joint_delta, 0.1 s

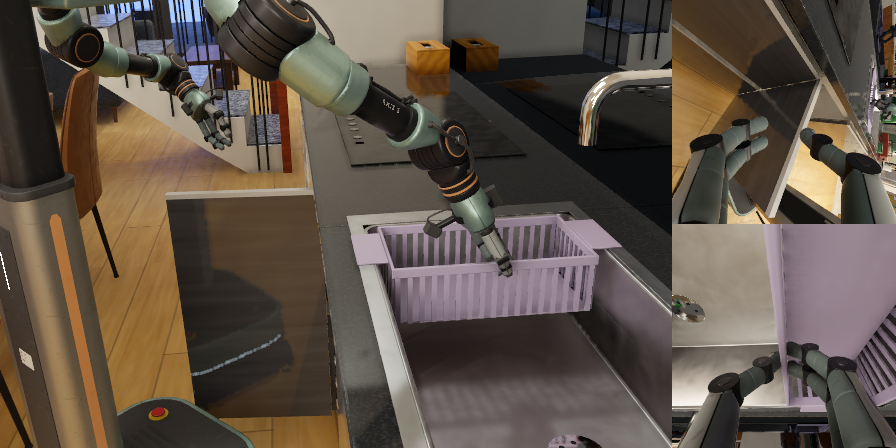R joints -23 53 69 39 -33 -47, 327 -689 579, 31 -35 -88, 71 70 -3, 0, tips 0 -8 145, 12 8 146, -12 9 146. L joints 22 15 51 62 -82 57, 519 208 610, 7 -73 -68, -24 -67 70, 35, tips 0 26 145, 12 -25 147, -12 -26 147. Torso joints 853. Camera -606 -1155 1086, 69 61 -39, 65 -76 -4

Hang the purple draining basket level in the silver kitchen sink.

R505496504483491507500t500519490i500481491m500483492 L500500500500500500501t500500500i500500500m500500499
